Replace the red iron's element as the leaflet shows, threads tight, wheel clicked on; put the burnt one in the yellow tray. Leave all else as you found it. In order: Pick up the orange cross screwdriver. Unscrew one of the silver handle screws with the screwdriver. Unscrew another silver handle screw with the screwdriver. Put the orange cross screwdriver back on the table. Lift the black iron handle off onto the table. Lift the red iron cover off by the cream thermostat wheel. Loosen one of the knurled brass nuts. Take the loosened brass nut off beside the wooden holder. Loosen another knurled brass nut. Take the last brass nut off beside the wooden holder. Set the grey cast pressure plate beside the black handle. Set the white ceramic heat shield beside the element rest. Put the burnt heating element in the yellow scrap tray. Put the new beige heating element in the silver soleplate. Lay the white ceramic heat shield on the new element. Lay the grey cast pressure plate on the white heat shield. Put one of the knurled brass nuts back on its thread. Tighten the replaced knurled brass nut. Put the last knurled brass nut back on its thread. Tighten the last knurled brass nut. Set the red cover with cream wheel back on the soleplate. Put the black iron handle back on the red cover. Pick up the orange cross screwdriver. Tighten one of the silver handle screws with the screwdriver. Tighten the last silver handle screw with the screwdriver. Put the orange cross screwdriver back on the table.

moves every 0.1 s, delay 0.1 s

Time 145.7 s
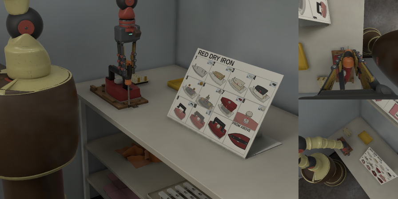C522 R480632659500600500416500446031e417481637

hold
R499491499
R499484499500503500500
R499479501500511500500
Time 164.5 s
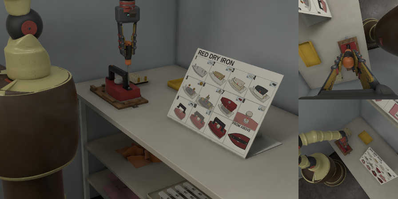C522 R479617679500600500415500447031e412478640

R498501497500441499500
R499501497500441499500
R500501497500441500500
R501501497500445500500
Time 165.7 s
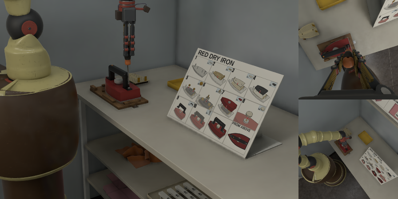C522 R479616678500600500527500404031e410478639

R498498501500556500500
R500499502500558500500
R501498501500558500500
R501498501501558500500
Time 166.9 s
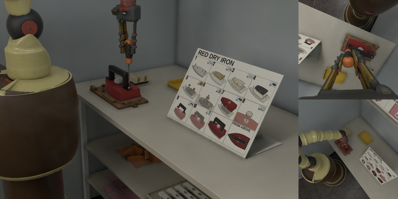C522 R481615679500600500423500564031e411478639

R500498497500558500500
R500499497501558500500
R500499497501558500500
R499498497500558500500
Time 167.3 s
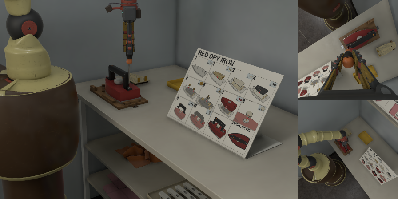C522 R481615679500600500501500600031e412478639

R498498497500558500500
R498498497500558500500
R498499497500558500500
R498501498500554500500
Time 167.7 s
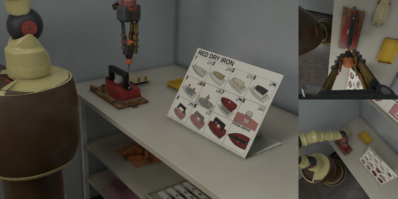C522 R481615678500600500578500563031e411478639

R498503499501534500500
R498504499500512499500
R499502499500502499500
hold
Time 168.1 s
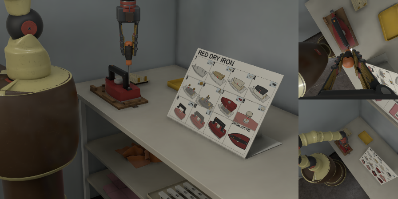C522 R480617677500600500599500516031e411478639

hold
R500502499500475500500
R501502500500450500500
R501501500500442500500
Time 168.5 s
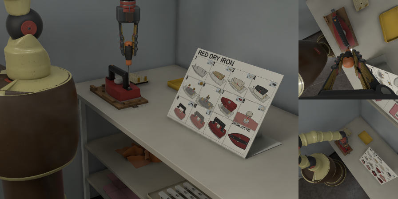C522 R481617678500600500596500529031e412478639

R500501500500441500500
R499501500500441500500
R499501501500441500500
R499501501500441500500
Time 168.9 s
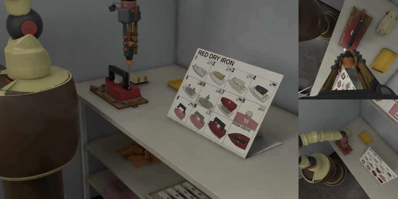C522 R481617678500600500539500592031e412478639

R499501501500441500500
R498501500500441500500
R498501500500441500500
R497501500500441500500
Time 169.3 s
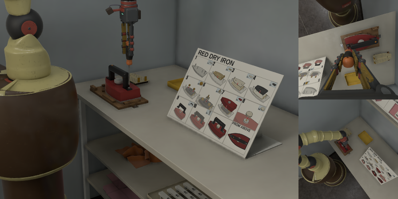C522 R481617679500600500454500589031e412478640

R497501500499440500500
R497501499499440500500
R497501498500441500500
R498501498500441500500
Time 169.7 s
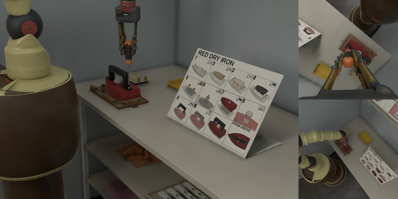C522 R480617680500600500402500520031e412478640

R498501498500441500500
R498501498499441499500
R498501497500441499500
R499501497500441499500
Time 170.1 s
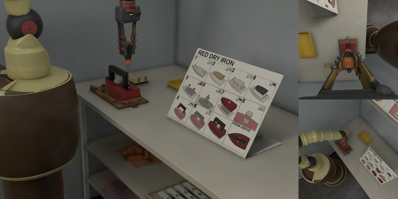C522 R479617679499600500422499438031e412478639

R499501497500441499500
R500501497500440499500
R500501498500444499500
R500501499500465499500
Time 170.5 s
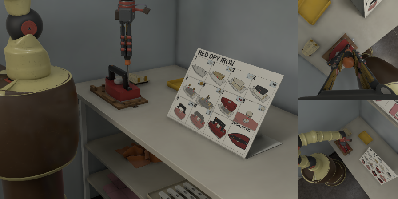C522 R479617678499600500499500400031e411478639

hold
hold
hold
R500497499
R499494499501503499500
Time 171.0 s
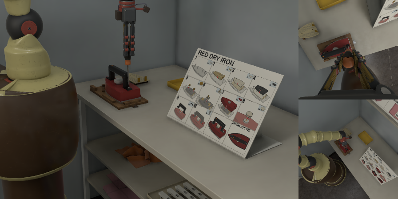C522 R479617678499600499529499404031e411478639

R499493499501524499500
R498495500500546500500
R498497501500556500500
R500498502500558500500
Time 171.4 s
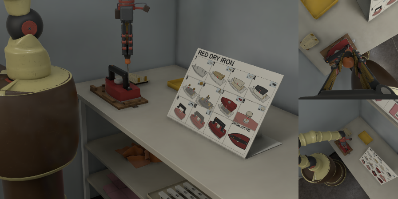C522 R479615678500600500494500400031e410478638

R501499501501558500500
R501499501501558500500
R501498500500558500500
R501498500500558500500
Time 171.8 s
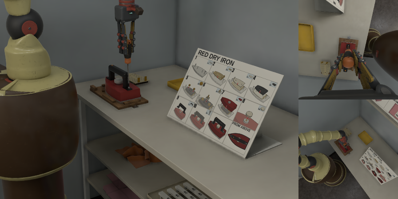C522 R479615679500600500419500441031e410478639

R502498499500558500500
R502499499501558500500
R502499498501559500500
R501499498500559500500
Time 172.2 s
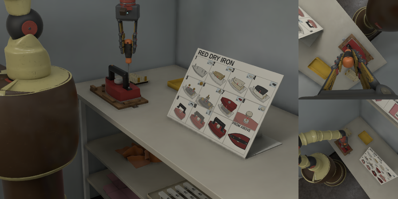C522 R480615680500600500403500525031e411478639

R501498498500558500500
R501498497500558500500
R500498497501558500500
R500498497501558500500
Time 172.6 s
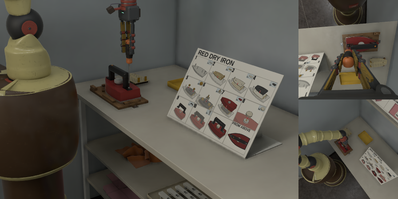C522 R481615679500600499458500591031e411478639

R499498497500558500500
R499499497500558500500
R499499497500558500500
R498499497501558500500
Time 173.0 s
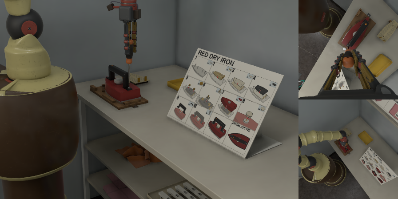C522 R481615678500600500553500585031e411478639

R497499497501558500500
R497500497500554500500
R499502499500534500500
R500504500500512500500
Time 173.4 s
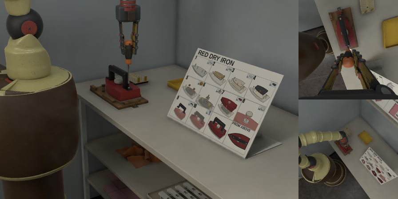C522 R480616677500600500596500526031e411478638

R499503499500502500500
hold
hold
hold
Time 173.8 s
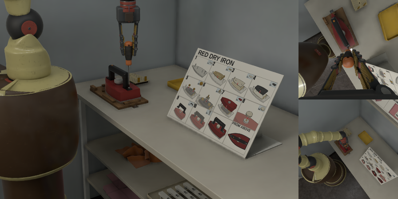C522 R480617677500600500599500516031e411478639

R500501499500475500500
R501501500499451500500
R501501501499442500500
R500501500500441500500
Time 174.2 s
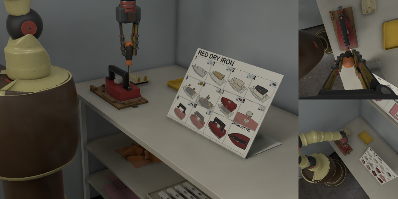C522 R481617678500600500587500549031e412478639

R499501500500440500500
R499501500500440500500
R499501501500441500500
R499501501500441500500
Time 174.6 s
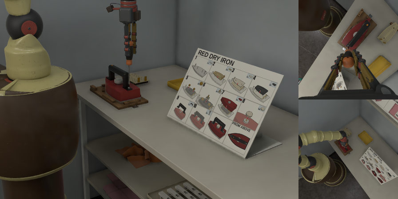C522 R481617678500600500517500598030e412478639

R498501500500441500500
R498501500500441500500
R497501500500440500500
R497501500499440500500
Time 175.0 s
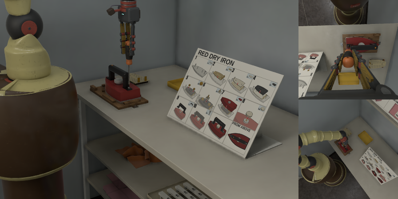C522 R481617679500600500436500577030e412478640

R497501499499441500500
R497501498500441500500
R498501497500441500500
R498501497500441500500
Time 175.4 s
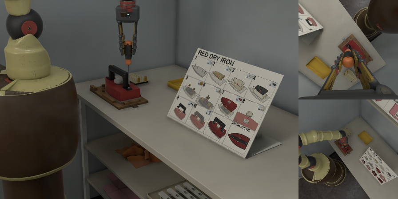C522 R480617679500600500400500499031e412478639

R498501498499440499500
R498501498499440499500
R499501497499441499500
R499501497500441499500
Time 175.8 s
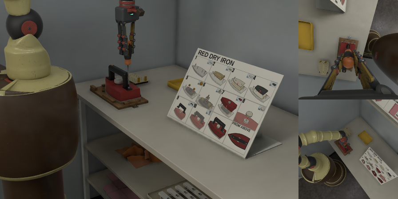C522 R479617679500600500438500422030e411478639

R500501497500441499500
R500501498500444499500
R500501498500465499500
R500501499500487499500
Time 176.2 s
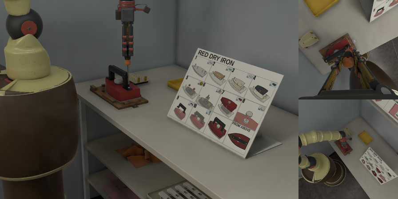C522 R479617678499600500518500402030e411478639

hold
hold
R500497499
R499494499501503499500
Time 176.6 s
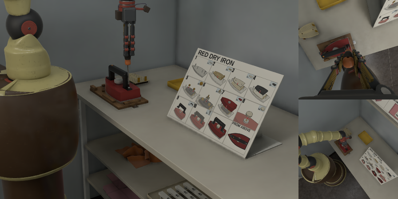C522 R479617678499600499529500404031e411478639

R499493499501524499500
R498495500500546500500
R498497501500556500500
R500499502500558500500
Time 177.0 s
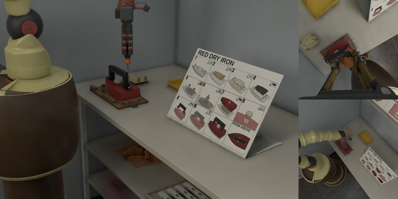C522 R479615678500600500494500400031e410477638

R501499501501558500500
R501498500501558500500
R501498500500558500500
R501498500500558500500
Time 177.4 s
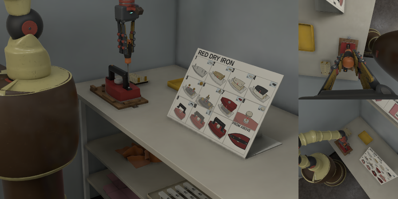C522 R479615679500600500419500441031e410478639

R502499500500559500500
R502499499501559500500
R501498498501558500500
R501498497500558500500
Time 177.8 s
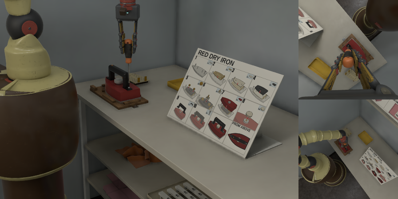C522 R480615680500600500403500525031e411478639

R501498497500558500500
R501499498501558500500
R500499498501558500500
R500498497500558500500
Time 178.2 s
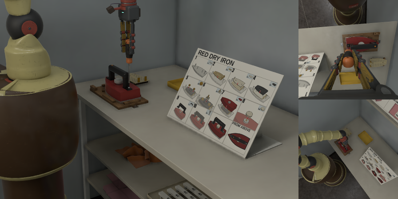C522 R481615679500600500458500591031e411478639

R499498496500558500500
R499498497501558500500
R498499497501558500500
R498499497500559500500
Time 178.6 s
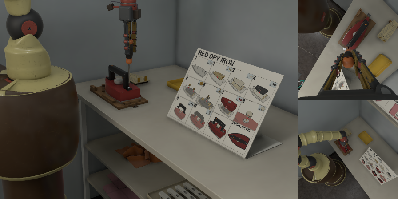C522 R481615678500600500543500590031e411478639

R498499498500559500500
R498500498500554500500
R498503498500533500500
R499504499500512500500
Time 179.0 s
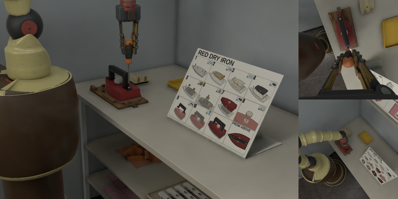C522 R480616677500600500598500520031e411478639

hold
R499502499
hold
hold
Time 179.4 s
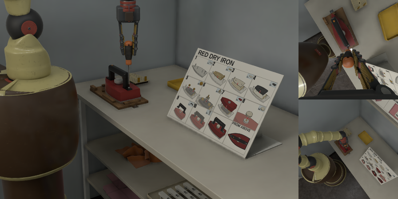C522 R480616678500600500599500515031e411478639

R500501499500475500500
R500501499500450500500
R500501500500442500500
R500501500500441500500
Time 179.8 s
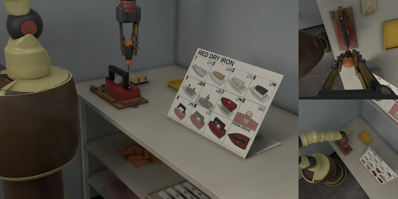C522 R481617678500600500587500549030e412478639

R500501501500441500500
R499501501500441500500
R499501501500441500500
R499501500500441500500
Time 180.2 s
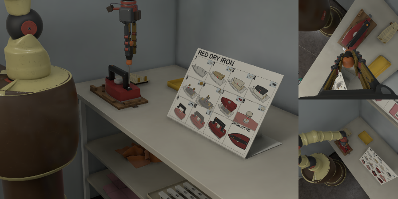C522 R481616678500600500518500598030e412478639

R498501500500441500500
R498501500500441500500
R497501500499441500500
R497501500499440500500
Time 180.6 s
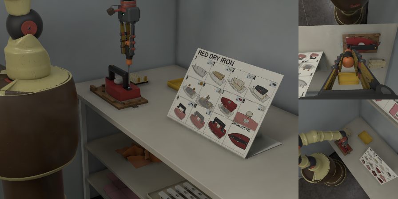C522 R481616679500600500435500576030e412478639

R497501499500440500500
R497501498500441500500
R497501498500441500500
R498500498499441500500
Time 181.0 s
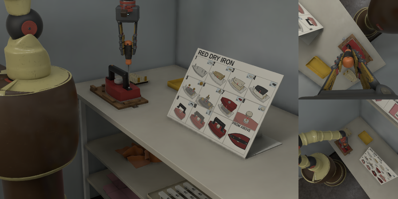C522 R480616679500600500400500498030e412478639

R498500498499441500500
R499500497500441500500
R499500497500441500500
R499500497500441499500
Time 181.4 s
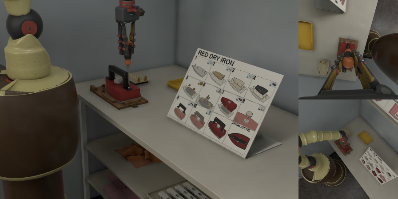C522 R479616679499600500438500422030e411478639

R499500497500441499500
R500500498500445499500
R500500498500465499500
R500500499500487499500
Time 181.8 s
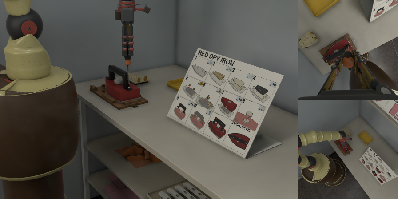C522 R479616678500600500518500402030e411478639

hold
hold
R500494499
R500486499
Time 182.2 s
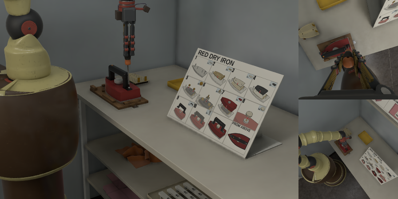C522 R479616678500600500529500404030e411478639

R499472499
R498462499500500500500
R498460500500505500500
R498464502500513501500
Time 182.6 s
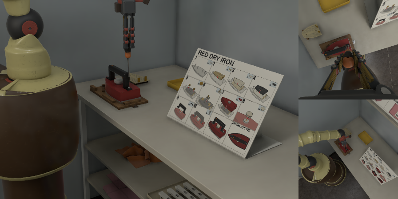C522 R479606678501600500529500404030e405475635

R496475505500526501500
R493486508500538501500
R492493510500546500500
R491496511501549500500
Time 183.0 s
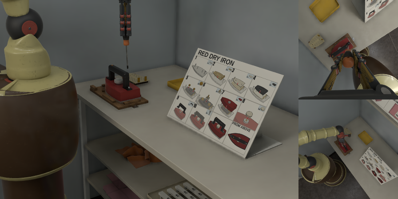C522 R478596681500600500492500400030e400474633

R491498510501551500500
R491499510501551500500
R491499510501551500500
R491499510501551500500
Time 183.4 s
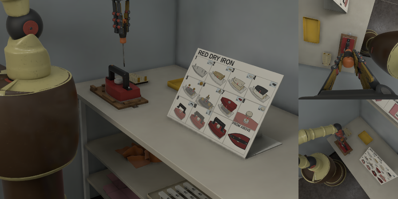C522 R474595686500600500426500433030e399474633

R491498510501551501500
R490498510501551501500
R491498510500551500500
R491499510500551500500
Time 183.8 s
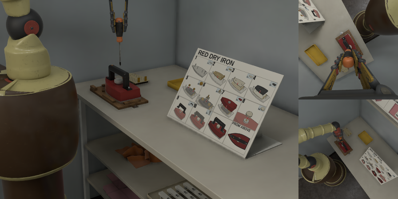C522 R470595691500600500400500504030e398474634

R491499510501551500500
R491498510501551500500
R491498509501551501500
R491498509501551501500
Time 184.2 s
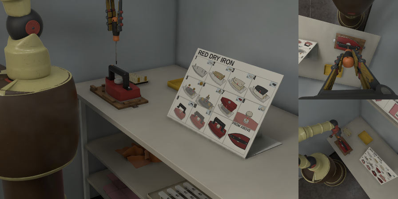C522 R466595696501600499431501573030e398474635

R492498510501551500500
R492498510501551500500
R491498510501551500500
R491498510501551500500
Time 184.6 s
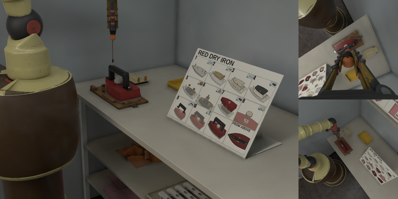C522 R462595701500600499502501600030e399474636

R491499509501551500500
R491499509501551500500
R491499510501551500500
R491498510501551501500
